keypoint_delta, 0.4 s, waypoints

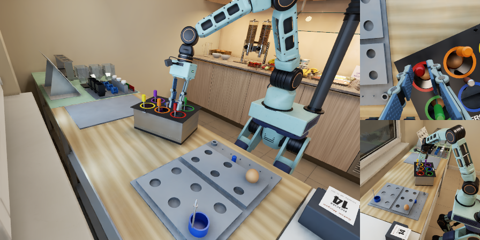R 2 304 755, -14 97 -18, -79 0 61, 30. Base. Camera 491, 3 45 89, 100 -7 0

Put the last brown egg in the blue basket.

R502486500
